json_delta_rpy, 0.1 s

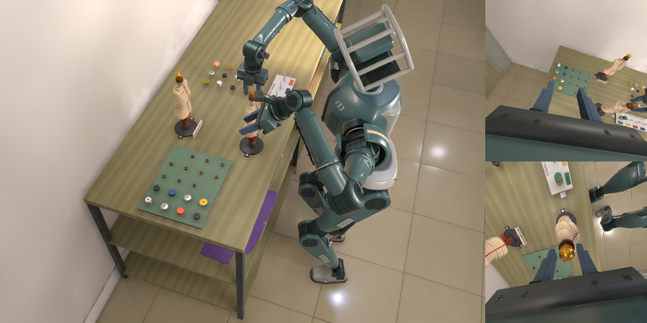R 436 -114 320, 0 0 -100, -95 31 0, 39. L 434 257 531, 72 -13 -68, -17 -98 0, 44. Base. Camera 364 1243 1585, 5 -62 -78, -100 -8 0

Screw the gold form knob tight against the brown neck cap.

{"right": {"position": {"x": 0.1, "y": 0.0, "z": 7.0}}}
